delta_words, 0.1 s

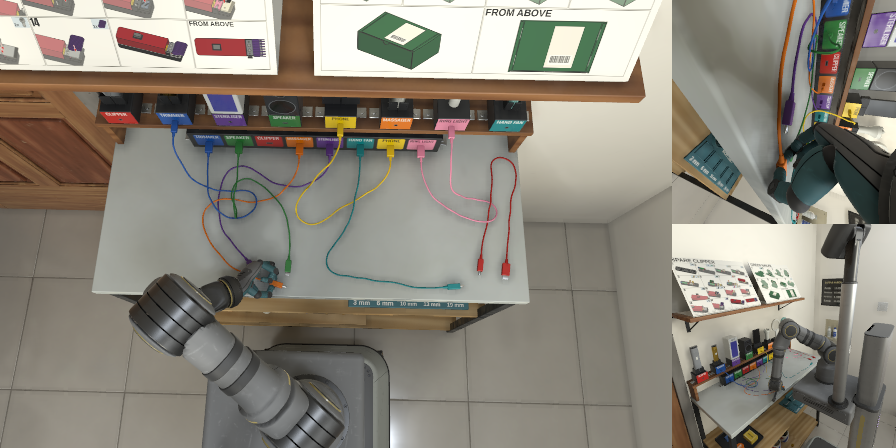R -134 1143 211, 68 71 -18, 25 0 97, 2, tips 14 29 90, 15 49 91, 6 37 57. Base. Camera 1145, 0 96 29, 100 0 0

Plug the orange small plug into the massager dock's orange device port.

R right 2 up 2 away 1 tipaway 0 close 1t502512493i503486493m500500498 B500500500
